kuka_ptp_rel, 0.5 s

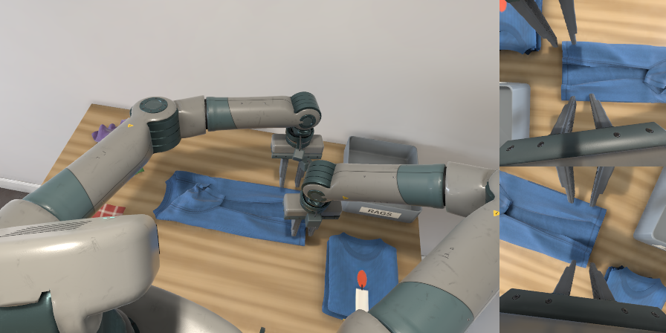R joints 100 38 -123 124 -102 62 69, 492 -180 62, 5 2 -100, 32 -95 -1, 33. L joints 79 -2 -87 64 85 -90 -95, 626 -111 70, -12 -1 -99, -32 95 3, 33. Torso joints 716. Base. Camera 28 -157 961, 56 16 -81, 30 -95 2

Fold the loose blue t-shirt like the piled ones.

R: PTP_REL {A1 -0.95, A2 -0.23, A3 -0.39, A4 2.10, A5 -6.02, A6 0.86, A7 12.07}
L: PTP_REL {A1 -0.70, A2 -5.92, A3 -0.35, A4 -8.77, A5 -0.60, A6 0.77, A7 -10.44}
